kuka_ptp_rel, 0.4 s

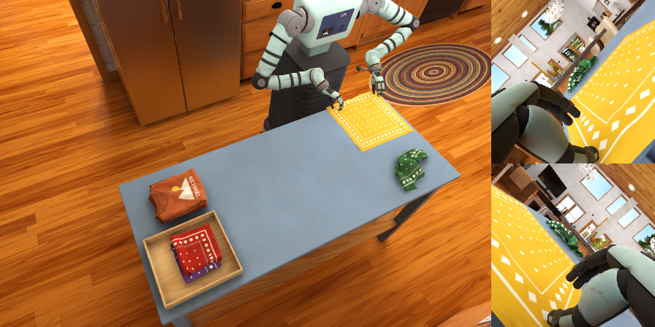R joints 14 41 -61 132 -12 -78 93, 363 -92 866, 49 12 -87, 84 20 50, 39, tips 13 14 105, 18 65 105, 4 65 105. L joints 29 65 -78 135 -15 -75 118, 366 173 865, 48 -13 -87, -84 22 -50, 40, tips 13 -13 104, 18 -66 105, 3 -66 105. Torso joints 281. Base. Camera 1220 -1092 2098, -50 27 -82, 45 89 3

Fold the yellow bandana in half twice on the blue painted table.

R: PTP_REL {A1 -0.58, A2 0.18, A3 -0.10, A4 0.64, A5 -0.37, A6 -0.23, A7 -0.06}
R: GRIP(45.3)
L: PTP_REL {A1 -0.63, A2 0.09, A3 -0.07, A4 0.52, A5 -0.45, A6 -0.42, A7 0.01}
L: GRIP(48.4)
L: SET_thumb({thumb_x -0.6, thumb_y 1.1, thumb_z 0.7})
